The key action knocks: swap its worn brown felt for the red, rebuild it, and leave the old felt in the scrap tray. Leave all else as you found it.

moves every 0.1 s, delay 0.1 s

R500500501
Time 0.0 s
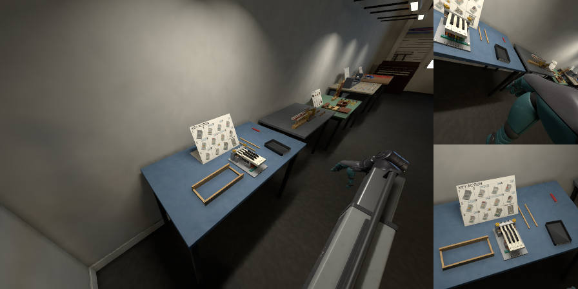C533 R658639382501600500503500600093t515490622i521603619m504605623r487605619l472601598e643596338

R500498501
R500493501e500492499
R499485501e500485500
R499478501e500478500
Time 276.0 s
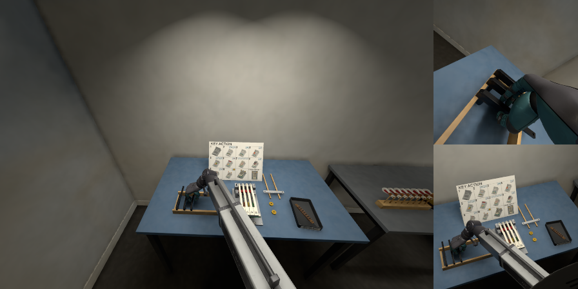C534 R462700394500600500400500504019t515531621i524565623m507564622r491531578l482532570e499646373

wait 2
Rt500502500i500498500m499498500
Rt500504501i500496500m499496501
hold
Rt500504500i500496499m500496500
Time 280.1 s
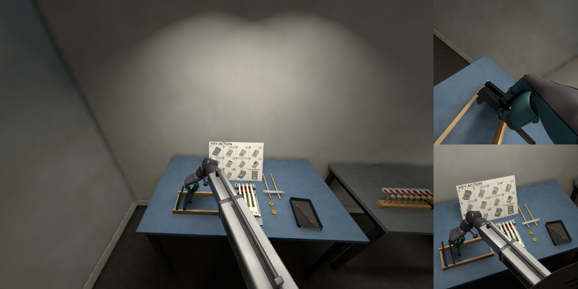C534 R464678394500600501400500503007t516537621i523560622m506558623r492529571l484530562e500629373

R547483500499497502500
R555493500500497502500
R560499500500497501500
R560500500499497501500
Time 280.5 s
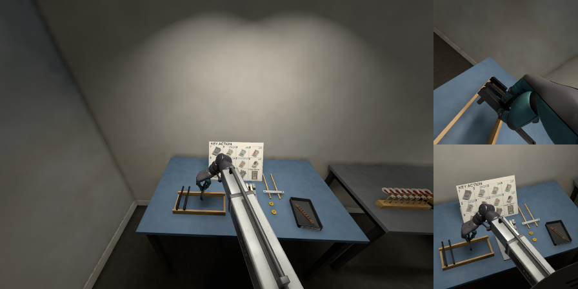C534 R483672393497600501400497500007t515537621i523560622m506558623r492529571l484530562e516623373

R560500500499497501500
R560500500499496501500
R560501500499496501500
R560501500499497501500
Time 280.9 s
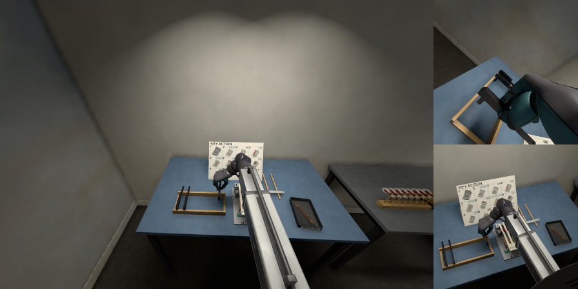C534 R508672393495600500400495495007t515537621i523560622m506558623r492529571l484530562e537624373

R560501500499497501500
R559500500499497501500
R553501500500497501500
R545502501500497501500
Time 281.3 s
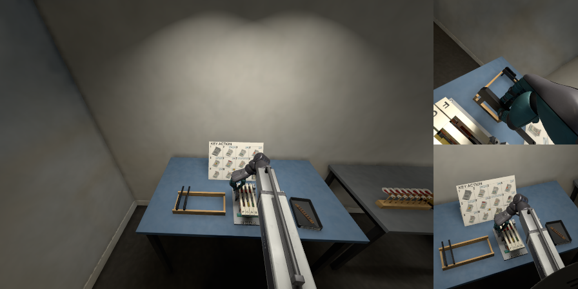C534 R532672392492600499401492491007t515537621i523560622m506558623r492529571l484530562e558625374

R528507501
R513510501
R503508501
hold
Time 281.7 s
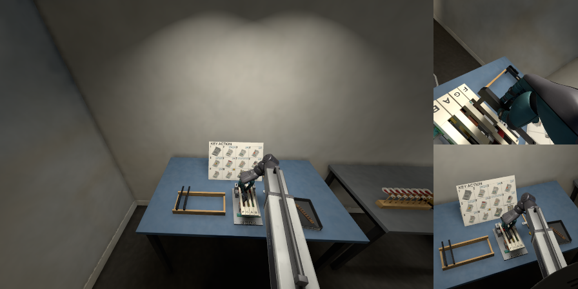C534 R542675392491600499401491489007t515537621i523560622m506558623r492529571l484530562e569627375

hold
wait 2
R501504500500501499500
R501508500
R500511501
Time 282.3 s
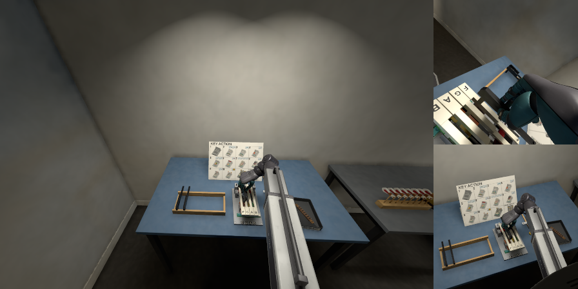C534 R542676392492600499401492489007t515537621i523560622m506558623r492529571l484530562e569628375

R500512501499500500500
R500515501498500500500
R501516501497500500500
R501514501
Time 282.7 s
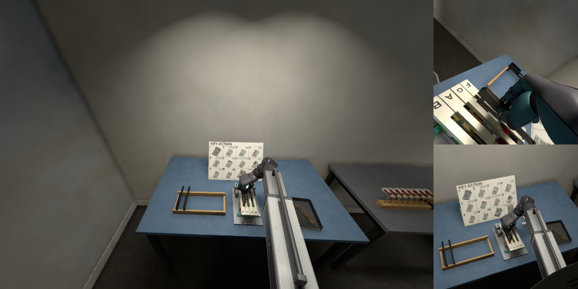C534 R542681392493600498401493490007t515537621i523560622m506558623r492529571l484530562e569632376

R501510501
R500506501
R500504501499500500500
hold
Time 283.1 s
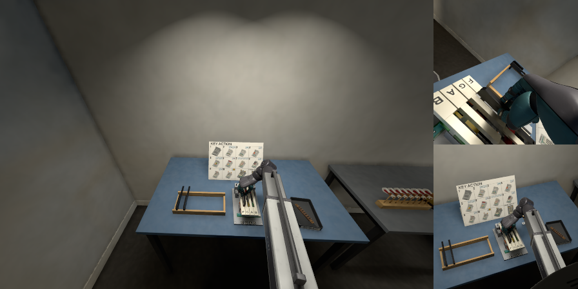C534 R542686393493600496401492490007t515537621i523560622m506558623r492529571l484530562e569636377

R501502500
R500502499
hold
R501501500
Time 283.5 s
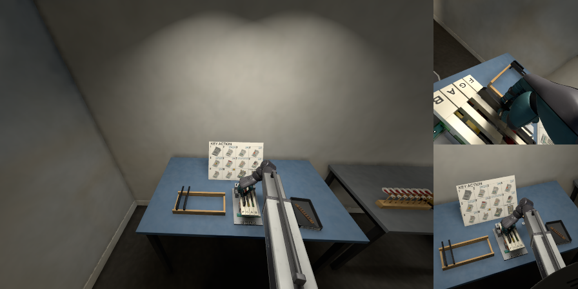C534 R542687392493600495401492490007t515537621i523560622m506558623r492529571l484530562e569637377

R501501501500501500500
R501501502
R500501502500500500500
R500502501501499500500
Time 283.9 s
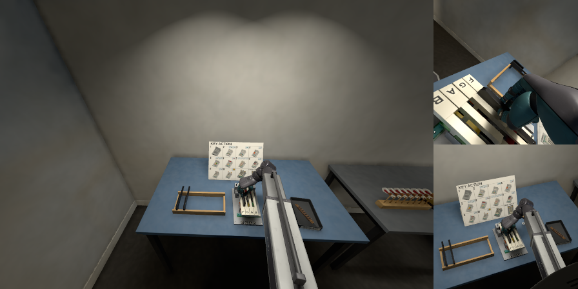C534 R542687393493600495401492491007t515537621i523560622m506558623r492529571l484530562e569638377

R500504499
R501505499502500500500
R501504500
R501503500501500500500
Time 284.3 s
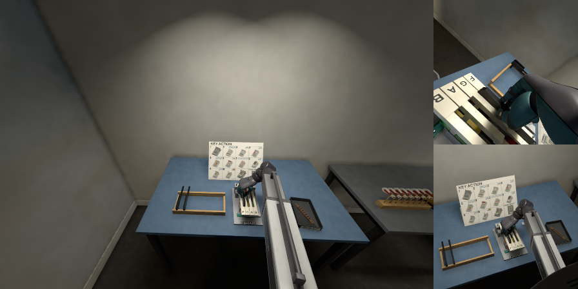C534 R542688392493600497401493490007t515537621i523560622m506558623r492529571l484530562e569639376

hold
R500502500501500500500
R499502501501501500500
R500501501
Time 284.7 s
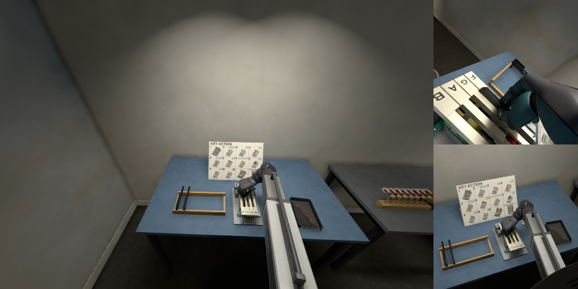C534 R542689392493600498401493490007t515537621i523560622m506558623r492529571l484530562e569639376

R501501501501500500500
R501501500
hold
hold
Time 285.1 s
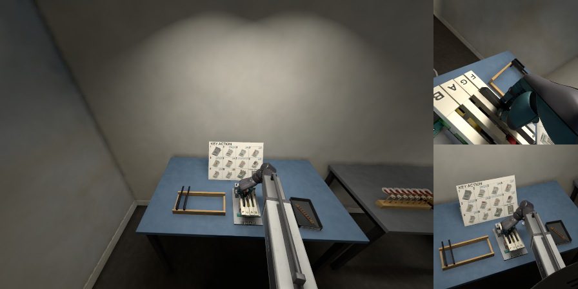C534 R542689392493600500401493490007t515537621i523560622m506557623r492529571l484530562e568639375

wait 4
Rt500505499i500498500m500497499r500500499l500500501
Rt499500500i500499500m500501500r500500499l500500499
Rt500499500i500501500r500500499l501500500
Rm500501500r499500500l501500500
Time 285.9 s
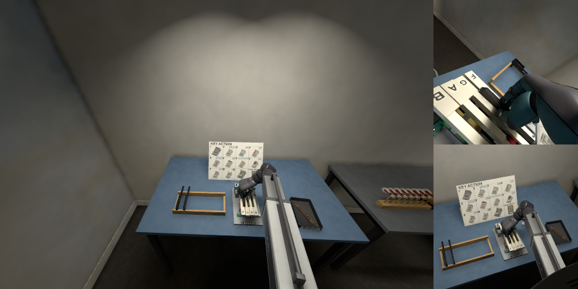C534 R542689392493600500401493490008t515536622i523560622m506558623r492529571l484530562e568639375

Rt500499500i500502501m500501500r500500501l500500501
Rm500502500r500500501
Rt500497500i500503500m500504500r500500499
Rt500496500i500502500r500500499
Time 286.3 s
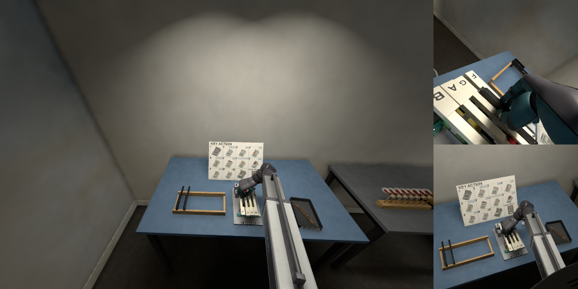C534 R542689392493600500401493490011t515535622i523562623m506560623r492529572l484530562e568639375

Ri499500500m500503500
Rt500497500i500499500m500502500
hold
Rt500498500m500499500
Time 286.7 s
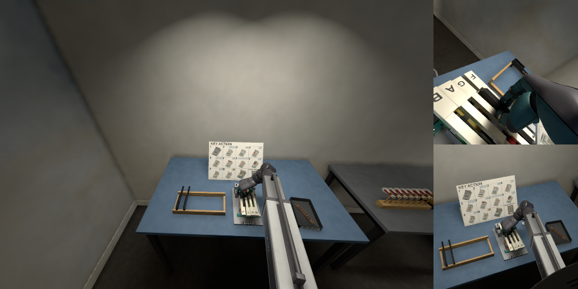C534 R542690392493600500401493490015t516533621i523563623m506563623r492529572l484530562e568639375

hold
hold
hold
hold
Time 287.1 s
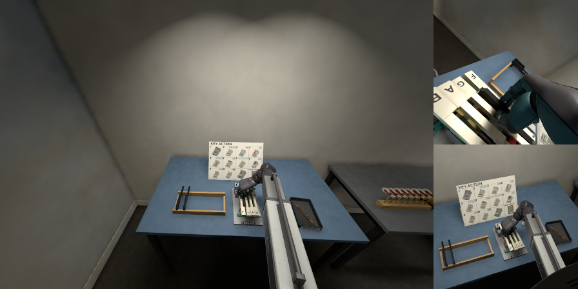C534 R542690392493600500401493490016t516532621i523563623m506562623r492529572l484530562e568639375

R501494501t499497501i500501500m500501500
R500487501
R488483501t500499500m500503500r500500501l500501502
R473485501500501500500i500501500r500501503l499501504
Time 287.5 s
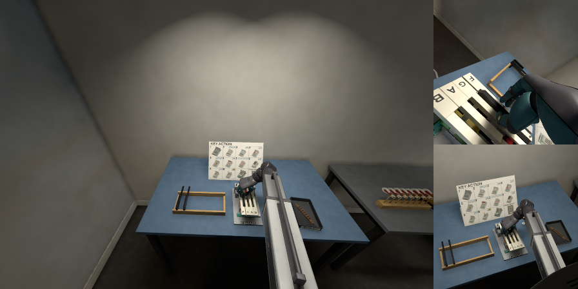C534 R541686392493600500401493490019t515529622i523563623m506563623r492529572l484530562e568637375

R458491501500502499500t500501500i501501500r500502504l499501504
R449497501500502499500i501501500r500501503l500500504
R446500501500502499500r499501503l500502505
R445500501500502499500i500501500
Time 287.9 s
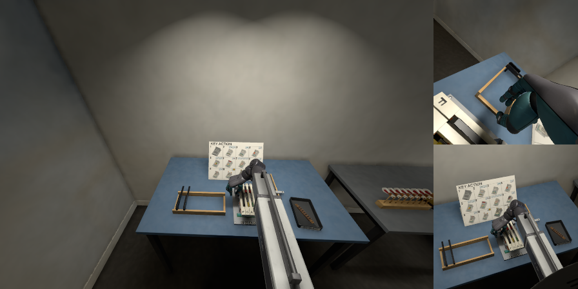C534 R523683393495600500400495492019t515530622i524564623m506565623r492530576l483531567e555633374

R445500501500503499500
R445500502l500501502
R445500502501502500500
R446500502501503500500
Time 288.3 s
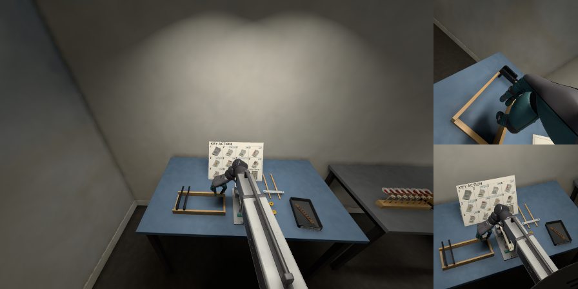C534 R500683393497600500400497495020t515530622i524565623m506565623r491531578l482532570e535633374

R446500501500503500500l500500501
R445500501500503499500
R445501502
R446501502501502500500
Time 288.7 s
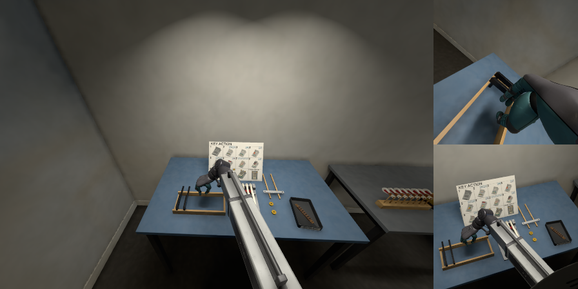C534 R477683393499600500400499499020t515530622i524565623m506565623r491531578l482532570e515632374

R447501502500503500500
R449503501500503500500
R463514501500502500500
R479524501
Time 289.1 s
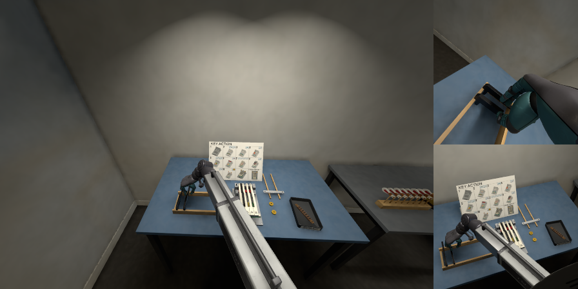C534 R455684394500600500400500503020t515530622i524565623m506565623r491531578l482532570e495632374

R492524502
R499517501
R501508500
R501502500
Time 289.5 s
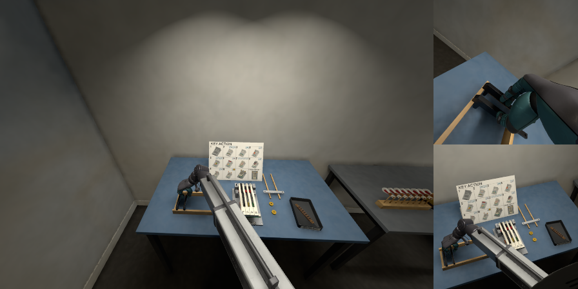C534 R451693394500600500400500503020t515530622i524565623m506565623r491531578l482532570e490640375

hold
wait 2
R501508501
R501515501500499500500
R501517502
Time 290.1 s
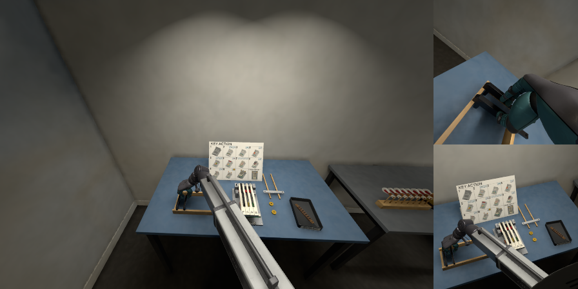C534 R451694394500600500400500503020t515530622i524565623m506565623r491531578l482532570e490641375

R501512501
R501507501
hold
hold
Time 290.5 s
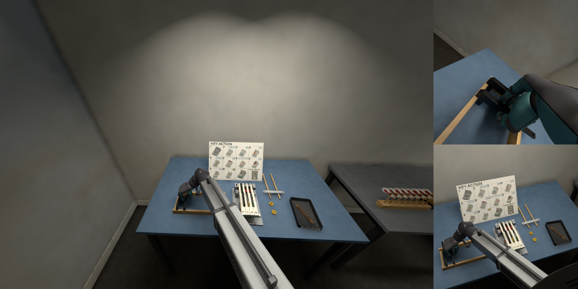C534 R451699394500600500400500502020t515530622i524565623m506565623r491531578l482532570e490646375

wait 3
R501500500t500501500i500496499m500498500
Rt500505500i500493499m500495500
hold
Rt500504500i500498500m500495500
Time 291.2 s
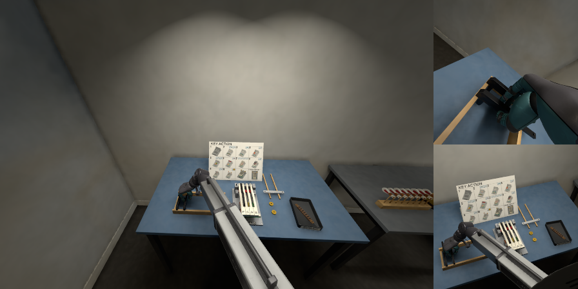C534 R451700394500600500400500502013t515533622i524560622m506562623r491531578l482532570e490646375

Rt500504500i500498499m500495500
Rt500504500i500495499m500495500
Rt500499500i500498500m500500499
Rt500504499i500503501m500498499
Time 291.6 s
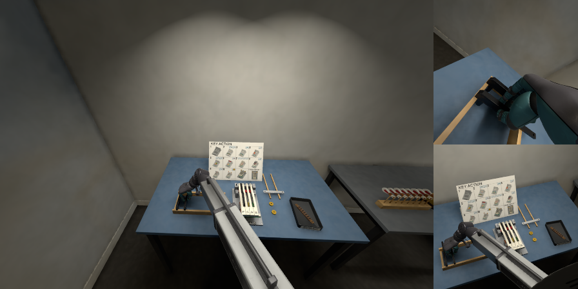C534 R451700394500600500400500502008t515535623i524558622m506558624r491531578l482532570e490646375

Rt501509496i499502500m500496498r500499497l501500498
Rt501514495i499499500m500494498r501499496l501499496
Rt501512495i499496499m499493497l502499496
Rt500510497i499495499r500499496l502499496
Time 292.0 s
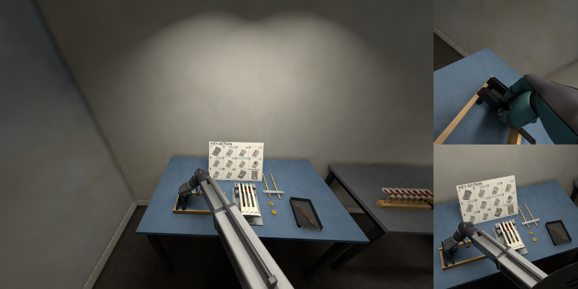C534 R451700394500600500400500502007t516538621i524561622m507558623r491530576l482531567e490646375

Rm499492497r500499496l502500496
Rr500499496l501499496
Rt500510496m500493497r500499496l501499496
Rr500499496l501499501
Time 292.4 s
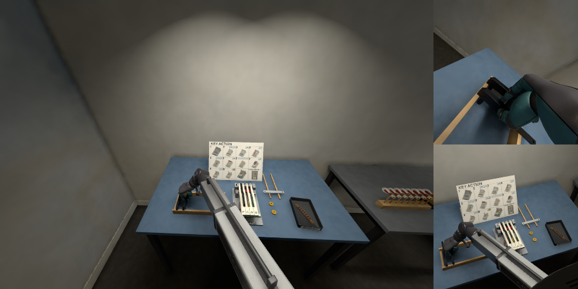C534 R451700394500600500400500502007t516537622i523560622m506557623r492529572l484531562e490646375

Rl501500502
hold
Rl501500503
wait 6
R501490501
R501479501
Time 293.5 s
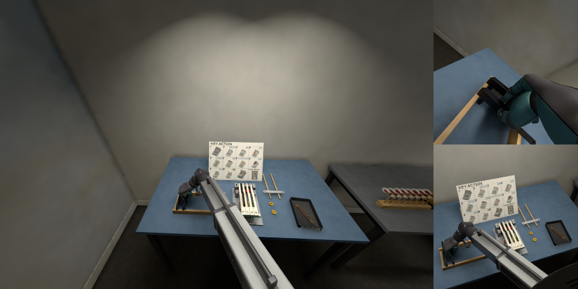C534 R451700394500600500400500502007t516537622i523559622m506557623r492529571l484529562e490646375

R501469500
R501465500
R501471500
R501482501
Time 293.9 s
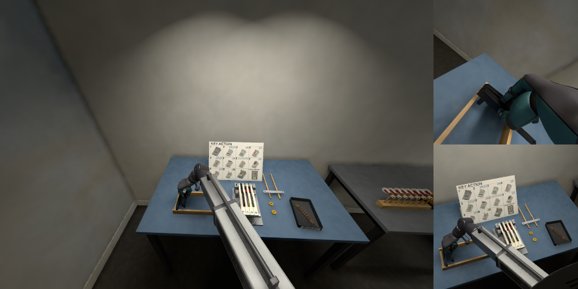C534 R451688394500600500400500502007t516537622i523559622m506557623r492529571l484529562e490637375

R501491501
hold
hold
hold
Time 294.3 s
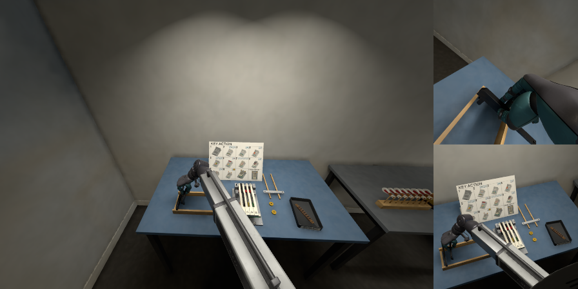C534 R451683394500600500400500502007t516537622i523559622m506557623r492529571l484529562e490632375

R502491501
R505482501
R516475500500499500500
R529474500
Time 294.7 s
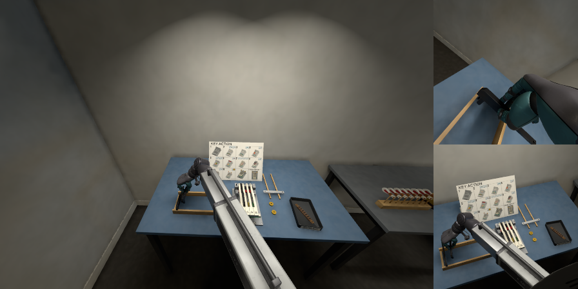C534 R453678394500600500400500502007t516537622i523559622m506557623r492529571l484529562e491629375

R543482500500499501500
R551492500499498501500
R556498500499498501500
R557500500
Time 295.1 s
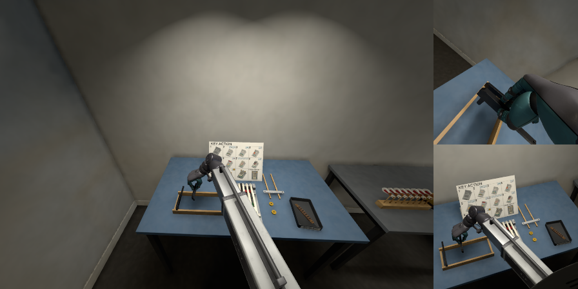C534 R471672394499600500400499500007t516537622i523559622m506557623r492529571l484529562e505623374

R556500500500498500500
R556500500499498500500
R557500500499498501500
R557501500499498501500
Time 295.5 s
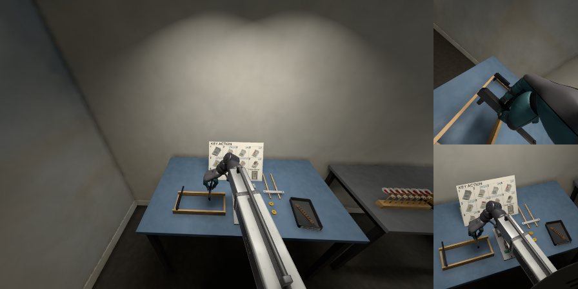C534 R494672394497600500400497498007t516537622i523559622m506557623r492529571l484529562e524623374

R557501499499498500500
R556500500499498500500
R556500500500498500500
R557500500500498500500
